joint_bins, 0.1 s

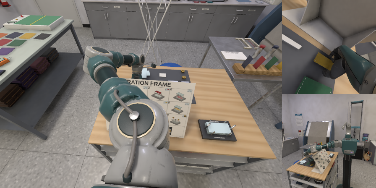R joints 79 53 128 66 67 94 -25, 108 -598 23, -1 1 -100, 1 100 1, 33, tips 15 14 124, 15 80 125, 6 44 74, -10 40 66, -21 39 60. Torso joints 723. Base. Head -86 50. Camera 57 -84 639, 5 -64 -77, -100 -7 0

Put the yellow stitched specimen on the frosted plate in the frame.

128 128 128 128 128 128 128 90 128 128 128 128 128 128 128 128 128 128 128 128 128 128 128 128 128 128 128 128 128
